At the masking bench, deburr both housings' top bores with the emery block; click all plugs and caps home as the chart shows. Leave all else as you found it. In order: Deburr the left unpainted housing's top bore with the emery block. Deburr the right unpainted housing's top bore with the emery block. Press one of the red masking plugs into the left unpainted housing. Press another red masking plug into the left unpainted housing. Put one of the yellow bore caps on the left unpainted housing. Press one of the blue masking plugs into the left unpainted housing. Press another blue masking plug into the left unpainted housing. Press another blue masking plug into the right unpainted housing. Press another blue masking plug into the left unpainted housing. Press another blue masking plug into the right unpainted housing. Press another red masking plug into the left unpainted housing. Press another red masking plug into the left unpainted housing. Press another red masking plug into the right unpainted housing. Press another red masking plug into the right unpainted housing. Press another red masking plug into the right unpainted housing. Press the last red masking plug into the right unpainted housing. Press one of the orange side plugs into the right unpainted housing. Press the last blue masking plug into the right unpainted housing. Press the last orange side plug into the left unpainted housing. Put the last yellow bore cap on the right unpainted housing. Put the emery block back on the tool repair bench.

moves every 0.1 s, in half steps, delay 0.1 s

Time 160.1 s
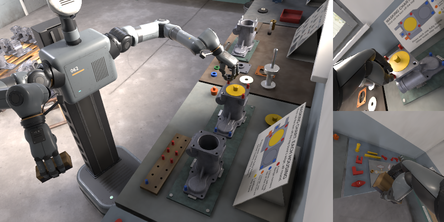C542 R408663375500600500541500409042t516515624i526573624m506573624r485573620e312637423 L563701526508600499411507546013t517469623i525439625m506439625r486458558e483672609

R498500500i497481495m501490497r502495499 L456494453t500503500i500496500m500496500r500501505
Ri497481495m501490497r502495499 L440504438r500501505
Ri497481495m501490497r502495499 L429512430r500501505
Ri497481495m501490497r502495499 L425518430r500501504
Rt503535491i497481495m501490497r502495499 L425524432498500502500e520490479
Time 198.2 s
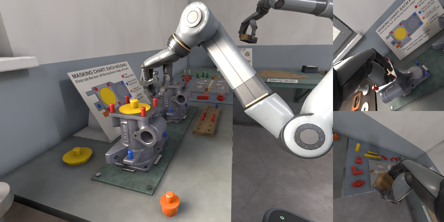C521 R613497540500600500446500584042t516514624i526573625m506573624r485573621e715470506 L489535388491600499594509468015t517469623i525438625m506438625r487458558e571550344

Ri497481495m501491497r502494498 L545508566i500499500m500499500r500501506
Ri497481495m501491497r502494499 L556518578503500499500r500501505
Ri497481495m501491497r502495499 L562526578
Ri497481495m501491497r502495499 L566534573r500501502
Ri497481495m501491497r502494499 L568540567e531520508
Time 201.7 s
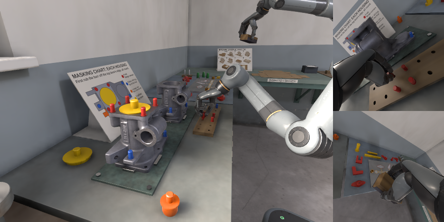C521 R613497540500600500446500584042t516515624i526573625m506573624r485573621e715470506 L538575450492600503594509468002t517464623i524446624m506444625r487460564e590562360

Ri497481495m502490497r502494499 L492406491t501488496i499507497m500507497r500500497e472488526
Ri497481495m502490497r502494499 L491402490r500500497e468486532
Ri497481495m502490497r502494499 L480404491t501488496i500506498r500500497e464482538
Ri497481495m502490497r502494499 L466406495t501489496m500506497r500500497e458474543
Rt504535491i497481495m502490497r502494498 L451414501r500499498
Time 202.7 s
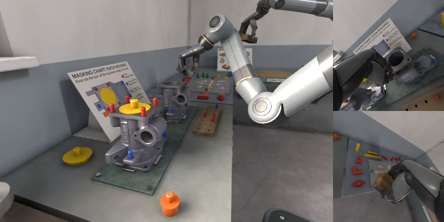C521 R613497540500600500446500584042t516515624i526573625m506573624r485573620e715470506 L516533450492600503594508468003t517464623i524447624m506444624r487458557e570548378

Ri497481495m502490497r502495499 L465492505
Rt503535491i497481495m502490497r502495499 L485516501
Ri497481495m502490497r502495499 L498524499
Ri497481495m502490497r502495499 L501514498502500501500
Ri497481495m502490497r502495499
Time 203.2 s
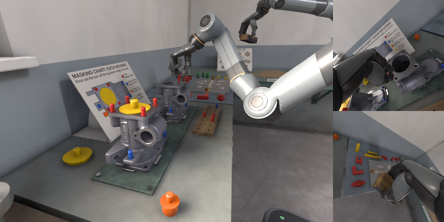C521 R613497540500600500446500584042t516515624i526573625m506573624r485573620e715470506 L509534451492600503594508468003t517464623i524447624m506444624r486458557e567545380

Ri497481495m502490497r502495499
Ri497481495m502490497r502495499
Ri497481495m502490497r502495499 L501500503494500500500t502482493i499509496m500509495
Ri497481495m502490497r502495499 L504502506483500501500t503477491i499511495m500511494
Ri497481495m502490497r502494499 L504506508483500501500t503476490i499512495m500512494
Ri497481495m502490497r502494499 L504510506
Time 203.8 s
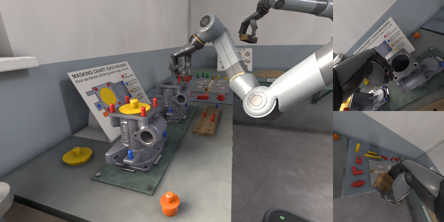C521 R613497540500600500446500584042t516515624i526573625m506573624r485573621e715470506 L510534452492600498594507467002t517464623i524447624m506444624r486458557e566544381

Ri497481495m502490497r502494499 L504512501
Ri497481495m502490497r502494499 L501510498m500513494r500499500
Ri497481495m502491497r502494499 L499510497
Ri497481495m502491497r502494499 L498510499
Ri497481495m502490497r502494498 L498512499
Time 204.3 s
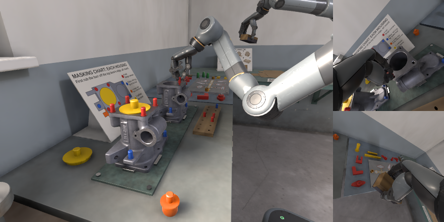C521 R613497540500600500446500584042t516515624i526573625m506573624r485573621e715470506 L510537452492600494594506467001t517463623i524448624m506444625r486457556e567544381

Ri497481495m502490497r502494498 L500516500
Ri497481495m502490497r502494498 L500514500
Ri497481495m502491497r502495499 L500506500
R502498501i497481495m502491497r502495499 L502502501
Ri497481495m502491497r502495499
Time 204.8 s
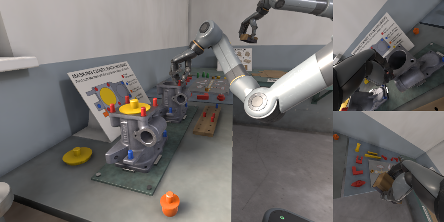C521 R613497540500600500446500584042t516514624i526573625m506573624r485573620e715470506 L510540452492600494594506467001t517463623i524448624m506444625r486457557e567545380

Ri497481495m502490497r502495499
Ri497481495m502490498r502495499 L502510501
Ri497481495m502491497r502494499 L501520503
Ri497481495m502490497r502494499 L502528501
Ri497481495m502490497r502494499 L500534500
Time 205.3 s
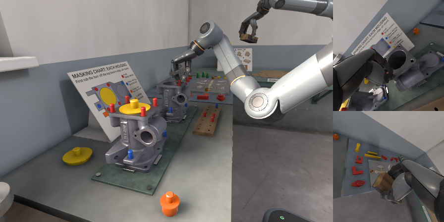C521 R614497540500600500446500584042t516514624i526573625m506573624r485573621e715470506 L510540452491599495594507467000t516463622i524448624m506444625r486457557e568546379

Ri497481495m502491497r502494499 L499536502
Ri497481495m502491497r502494499
Ri497481495m502491497r502494498 L499524502
Ri497481495m502490497r502494498 L499510502e494496498
Ri497481495m502491497r502494498 L499498504
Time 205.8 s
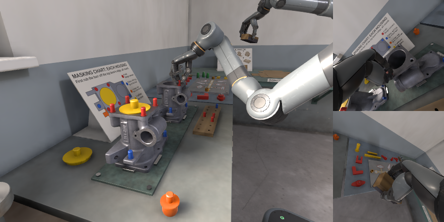C521 R614497540500600500446500584042t516514624i526573625m506573624r485573621e715470505 L510541452490599495594507467000t516462622i524449624m506443624r486457557e567545379

Ri497481495m502491497r502495499 L499490502
Ri497481495m502491497r502495499 L499488502
Ri497481495m502491497r502495499
Ri497481495m502491497r502494499
Ri497481495m502490497r502494499
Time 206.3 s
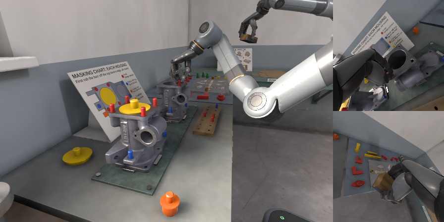C521 R613497540500600500446500584042t516514624i526573625m506573624r485573621e715470505 L510540452492600494594505467000t516463622i524449624m506443625r486457557e567545380

R500500500i497481495m502490497r502494499 L502490501t503479491i499509496m500512494
Ri497481495m502491497r502494499 L502492501t501489496i500505498m500506497
Ri497481495m502491497r502494499 L501498503t500501500i500501500m500501500
Ri497481495m502491497r502494498 L502500501t500501500i500499500m500499500
Ri497481495m502490497r502494498 L502500501500500500500t500499500m500500499
Ri497481495m502491497r502494498 L500490500t500499500m500500499
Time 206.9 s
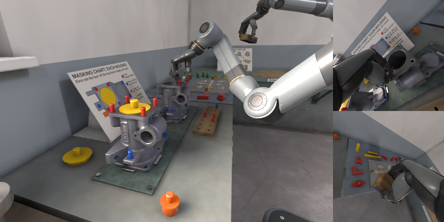C521 R613497540500600500446500584042t516514624i526573625m506573624r485573621e715470506 L510540452492600494594506467004t516465623i524447624m506442625r486457557e567545379

Ri497481495m502491497r502495499 L499472502t500501500i500498500m500499500
Ri497481495m502491497r502495499 L509462505t500508500i501488501m500493500r500501502
Ri497481495m502491497r502495499 L525468508t501509500i501488500r500501505
Ri497481495m502491497r502494499 L548486520502500501500t501505500i501492500r500501505
Ri497481495m502491497r502494499 L569508532m500499499r500501505e511508506
